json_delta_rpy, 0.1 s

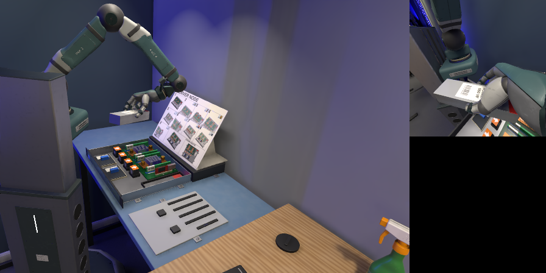R 126 -285 1147, -71 34 -61, 45 89 -2, 32, tips 13 14 124, 14 77 125, 6 45 63. Base. Camera -956 -599 1548, 92 0 -40, 4 -100 9

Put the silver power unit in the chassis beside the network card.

{"arm": {"grip": 0.18}, "base": {"forward": 18.8, "left": -0.4, "turn_left": -3.3}}
